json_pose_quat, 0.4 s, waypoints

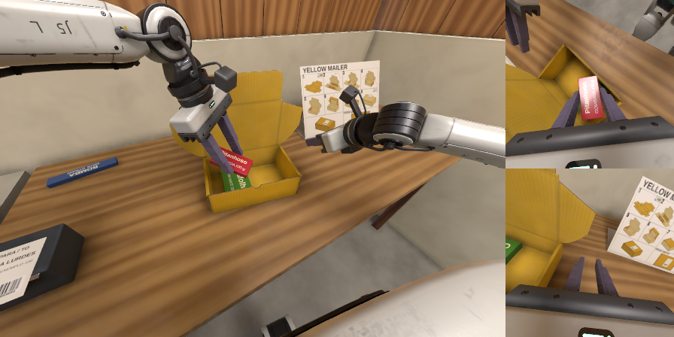R 519 -368 127, 78 -7 -62, 5 -98 18, 28. L 472 -86 159, 0 -31 -95, -75 63 -21, 50. Base. Head -19 43. Camera 149 -27 429, 69 -24 -68, -33 -94 0
{"right": {"position": [0.519, -0.368, 0.127], "rotation": [0.071, 0.897, 0.064, 0.432], "gripper": 0.028}, "left": {"position": [0.472, -0.086, 0.159], "rotation": [0.063, 0.407, -0.900, 0.144], "gripper": 0.050}, "base": [0.000, 0.000, 0.000], "head": [-0.335, 0.747]}

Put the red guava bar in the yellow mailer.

{"right": {"position": [0.519, -0.368, 0.128], "rotation": [0.070, 0.897, 0.065, 0.432]}, "left": {"position": [0.487, -0.171, 0.143], "rotation": [0.127, 0.560, -0.801, 0.170], "gripper": 0.047}}
